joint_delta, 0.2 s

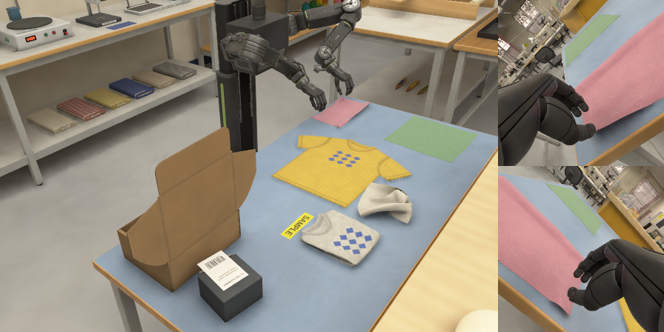R joints 113 34 -131 136 31 -71 116, 457 -97 46, 21 1 -98, 98 8 21, 16, tips 13 27 103, 17 55 105, 3 56 105, -10 56 102, -24 58 92. L joints 109 39 -130 136 29 -75 116, 457 119 39, 21 0 -98, -98 0 -21, 19, tips 13 -24 104, 17 -55 105, 3 -56 105, -10 -55 102, -23 -57 92. Torso joints 614. Base. Camera 1368 -1589 882, -56 63 -55, 76 65 -4

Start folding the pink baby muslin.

R543560507492559617361494t500505499i500496500m500498500r500500500l500500500 L560526511507591535449501t500501500i500500500m500500500r500499500l500499500 B500500500
